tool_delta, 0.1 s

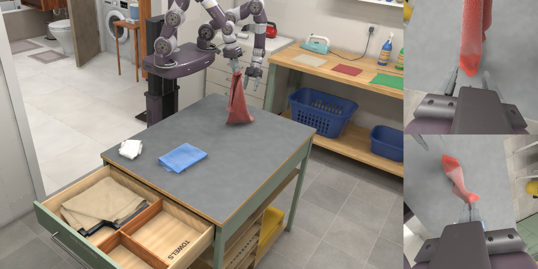R 211 706 1811, 26 96 -7, 66 -23 -72, 6. L 329 891 2000, -22 82 -54, -82 14 55, 59. Base. Camera 1911, 2 52 85, 100 -4 0

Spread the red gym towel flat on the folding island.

R499508472497502498501 L499504513494511497500
